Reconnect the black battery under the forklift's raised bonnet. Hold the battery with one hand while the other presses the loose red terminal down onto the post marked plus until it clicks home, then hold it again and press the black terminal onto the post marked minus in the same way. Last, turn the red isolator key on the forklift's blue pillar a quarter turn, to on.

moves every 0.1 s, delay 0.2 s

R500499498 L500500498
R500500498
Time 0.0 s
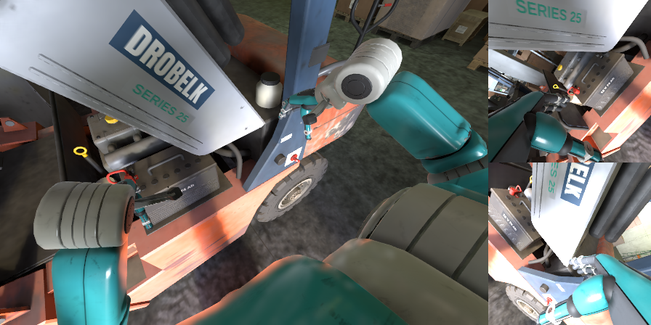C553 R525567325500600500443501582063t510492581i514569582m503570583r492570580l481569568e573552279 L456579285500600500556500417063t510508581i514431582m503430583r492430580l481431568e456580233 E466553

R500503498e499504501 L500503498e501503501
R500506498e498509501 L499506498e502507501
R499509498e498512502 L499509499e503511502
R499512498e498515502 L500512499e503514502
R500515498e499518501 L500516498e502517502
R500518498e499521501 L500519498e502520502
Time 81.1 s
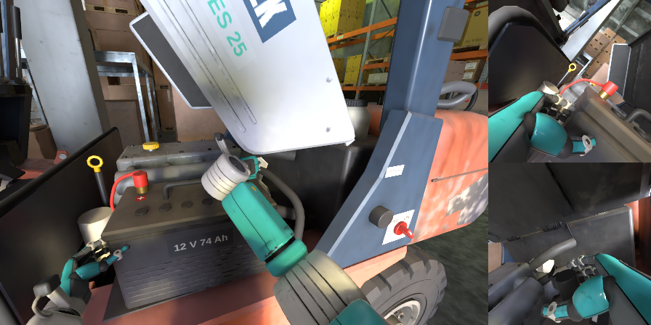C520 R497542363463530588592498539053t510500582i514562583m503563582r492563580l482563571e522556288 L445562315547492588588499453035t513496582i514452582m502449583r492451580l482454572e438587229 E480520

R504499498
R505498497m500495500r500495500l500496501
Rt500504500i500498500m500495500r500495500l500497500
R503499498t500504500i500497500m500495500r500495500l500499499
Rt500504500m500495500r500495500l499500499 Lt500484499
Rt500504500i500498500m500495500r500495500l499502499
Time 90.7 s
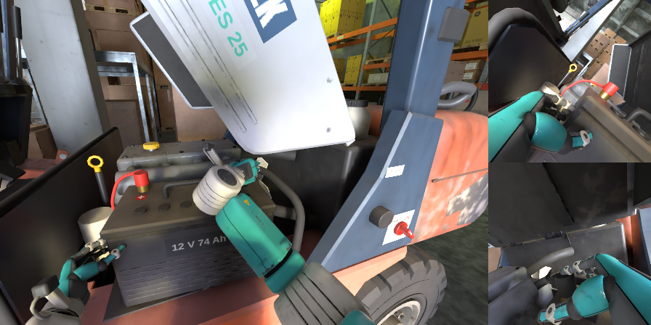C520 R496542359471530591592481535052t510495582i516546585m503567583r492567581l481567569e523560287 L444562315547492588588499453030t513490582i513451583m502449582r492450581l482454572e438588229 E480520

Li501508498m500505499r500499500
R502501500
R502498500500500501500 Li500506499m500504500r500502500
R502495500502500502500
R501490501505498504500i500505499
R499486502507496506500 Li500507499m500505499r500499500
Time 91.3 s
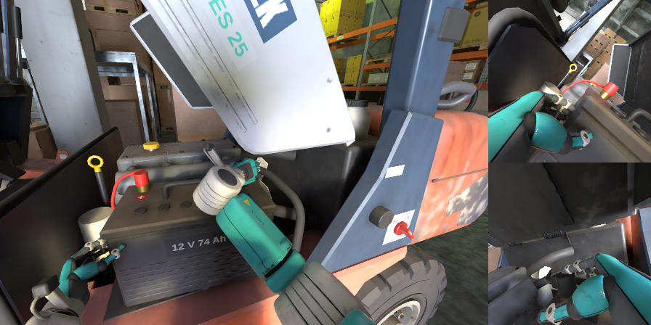C520 R496542359471530591592481535053t510495582i515548585m503567583r492567581l481567569e523560287 L444562315547492588588499453030t514490582i514452582m502449582r492449581l482454572e438588229 E480520

R497483504509495508500
R496483506510494510500
R494485508508491510500 Li500505499m500504500r500502499
R492489511506489509500
R490494514505488507500
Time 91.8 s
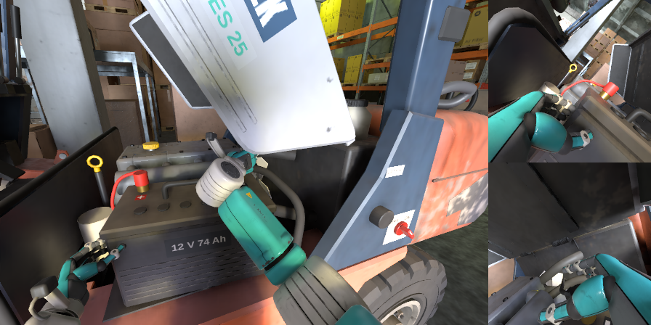C520 R494534361462514591591487540054t510495582i515550585m503567583r492567581l481567569e522558287 L444562315546492588588499453030t514490582i514452583m502449582r492449581l482454572e438588228 E480520

R489497515503488505500
R491498512501489504500
R494499507501492503500
R498499502501496502500
hold
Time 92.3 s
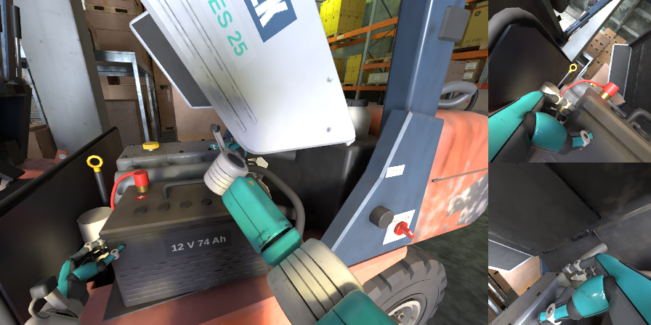C520 R488531369443502582582495557054t510495582i515551585m503567583r492567581l481567569e520551288 L444562315546492588588499453030t514490582i514451583m502449583r492451580l482454572e438588228 E480520

R503500498
hold
R503500497
R504501496
R505502495
R504502496
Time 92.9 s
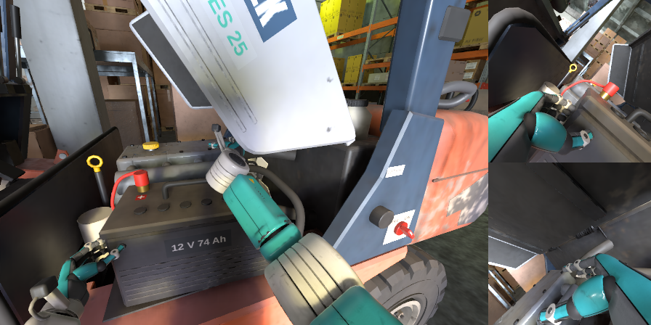C520 R487531370440500580580495560055t510495582i515552585m503567583r492567581l481567569e519550288 L444562315546492588588499453030t514490582i514451583m502449583r492451580l482454572e438588228 E480520

R503503497
R502503498
R502503498
R502504498 Li499507499m500505499r500498501
R503505498
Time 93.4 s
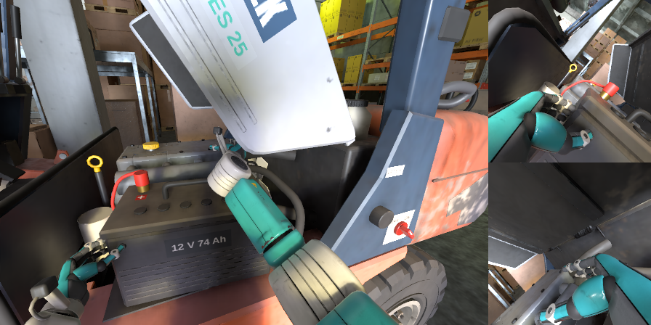C520 R487532369440500580580495560055t510495582i515552585m503567583r492567581l481567569e520552288 L444562315546492588588499453030t514490582i514451583m502449583r492451580l482454572e438588228 E480520

R503506499 Li500505499m500504499r500501500
R502507499
R502506499
Li500507499m500506499r500498500
hold
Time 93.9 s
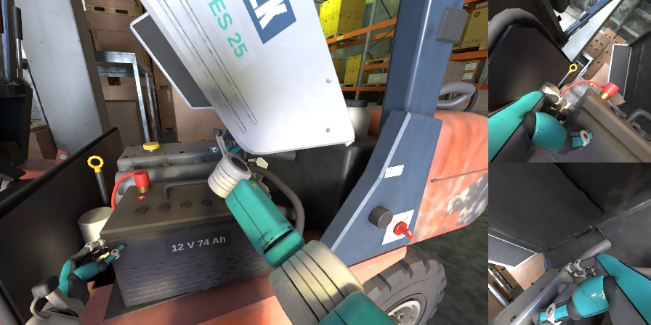C520 R487533369440501580580495560055t510495582i515552585m503567583r492567581l482567569e521553289 L444562315546492588588499453030t514490582i514451583m502448583r492450580l482454572e438588229 E480520

Li500505499m500504499r500501500
hold
R503505500
R502507501 Li499507499m500506499r500498500
R502508501
R502509501 Li500506499m500504499r500501500
hold
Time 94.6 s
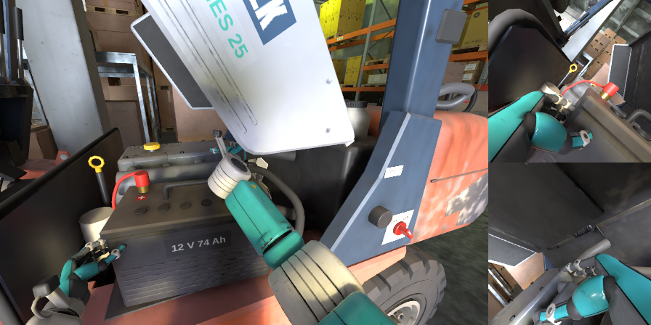C520 R487533369440502580580494560055t510495582i515552585m503567583r492567581l482567569e520553289 L444562316546492588588499453030t514490582i514451582m502448582r492449580l482454572e438588230 E480520

hold
Li500508499m501506499r500498500
hold
Li499506499m501505499r500501500
R502508502
R501509502
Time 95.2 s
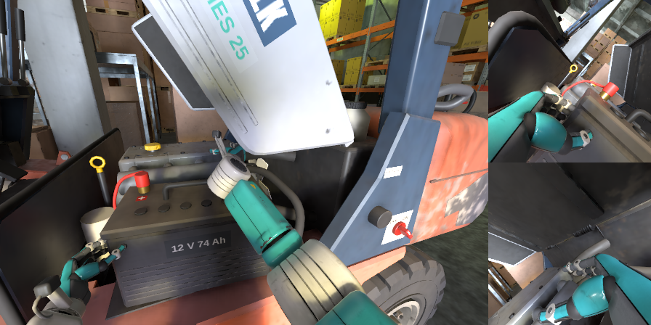C520 R487534370440503580580494560055t510495582i515552585m503567583r492567581l482567569e520552290 L444562316546492588588499453031t514490582i514451583m502448582r492448580l482454572e438588230 E480520

R501509501 Li500508498m500506499r500498500
R500510501
hold
R502509503 Li500506499m500505500r500501500
Lt498488498i500505500m500503500
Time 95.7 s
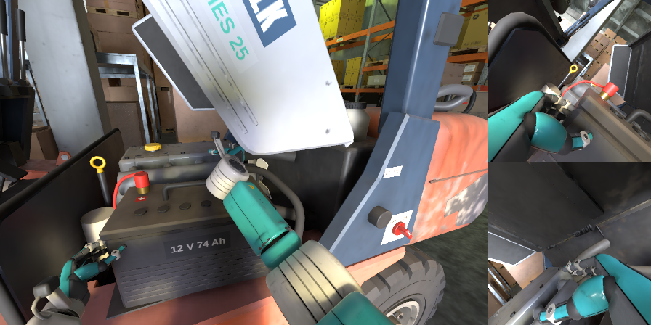C520 R487534370440504580580494560055t510495582i515552585m503567583r492567581l482567569e520553290 L444562316546492588588499453031t513490582i513451582m502448582r492447580l482454572e438588231 E480520

hold
Rt500505500i499511497m500495500r500496500l500496502
R503507504i499511497
R503504504i499508497
R502500505
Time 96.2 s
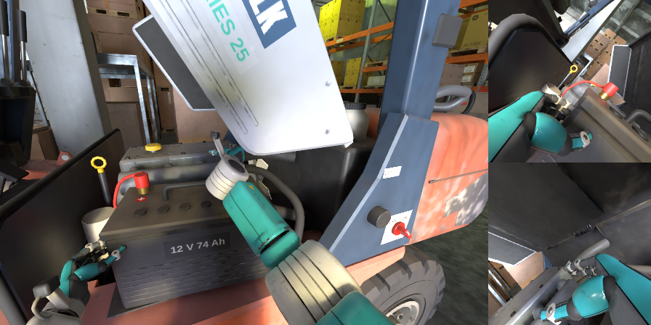C520 R487534370440504580580494560053t510497582i514557585m503564583r492564581l482565570e520553291 L444562316546492588588499453032t513490582i513450583m502447582r492448580l482454572e438588231 E480520

R503497504
R504495500502500502500
R507495494501501500500
R514497487498505497500e512513500
R520502482496507495500e516517500
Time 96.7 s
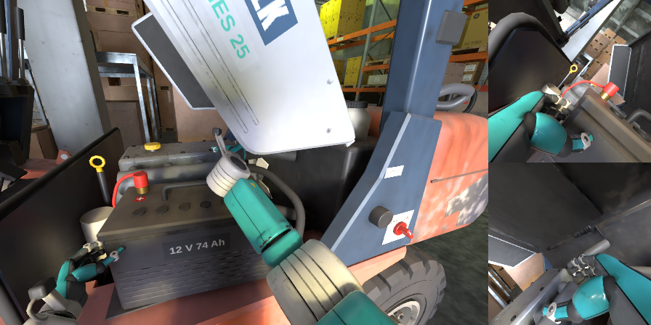C520 R488532369441502581581495559052t510500582i514562582m503562583r492563581l482563571e521552289 L444562315547492588588499453033t513492582i513450582m502447582r492448580l482454572e438588229 E480520

R520508482496507494500e514518499
R517513485496507494500e510516497
R512518489496506495500e506514497
R509521493496505496500
R507519495497504496500
